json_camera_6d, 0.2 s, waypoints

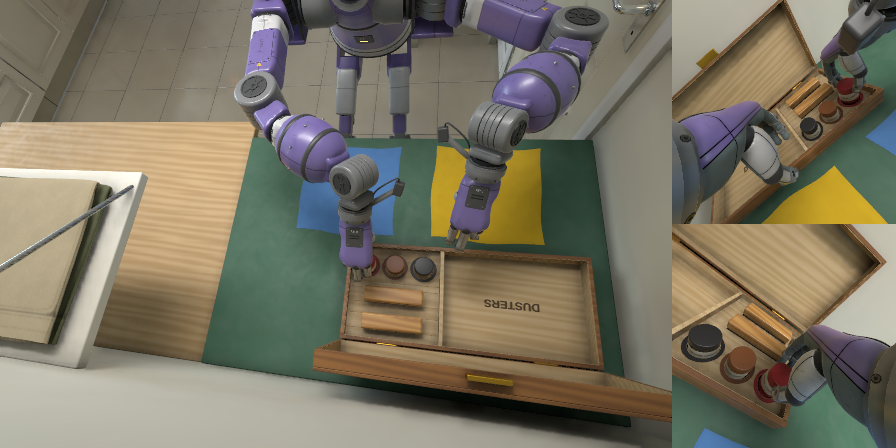R 66 79 786, 16 34 93, -12 94 -32, 33, tips 15 23 124, 24 72 125, 6 71 125, -10 42 56. L 247 5 718, 17 34 92, 28 -92 29, 45, tips 15 -16 124, 24 -77 126, 6 -77 125, -10 -41 66. Base. Camera 838, -17 -34 -92
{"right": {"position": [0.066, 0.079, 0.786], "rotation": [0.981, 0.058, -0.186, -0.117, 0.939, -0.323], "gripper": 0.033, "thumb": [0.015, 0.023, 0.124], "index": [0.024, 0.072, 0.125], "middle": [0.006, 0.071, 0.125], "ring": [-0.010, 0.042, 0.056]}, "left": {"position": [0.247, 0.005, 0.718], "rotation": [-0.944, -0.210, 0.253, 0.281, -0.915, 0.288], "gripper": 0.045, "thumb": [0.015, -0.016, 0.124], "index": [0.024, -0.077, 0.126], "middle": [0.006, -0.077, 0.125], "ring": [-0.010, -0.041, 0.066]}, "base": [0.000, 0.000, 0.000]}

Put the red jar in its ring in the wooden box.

{"right": {"position": [0.067, 0.081, 0.791], "rotation": [0.981, 0.059, -0.187, -0.118, 0.939, -0.323], "gripper": 0.018, "thumb": [0.016, 0.047, 0.117], "index": [0.023, 0.059, 0.122], "middle": [0.005, 0.058, 0.121], "ring": [-0.011, 0.043, 0.056]}, "left": {"position": [0.247, 0.005, 0.718], "rotation": [-0.944, -0.210, 0.253, 0.281, -0.915, 0.288], "gripper": 0.046, "thumb": [0.015, -0.016, 0.124], "index": [0.024, -0.077, 0.126], "middle": [0.006, -0.076, 0.125], "ring": [-0.010, -0.041, 0.066]}, "base": [0.000, 0.000, 0.000]}
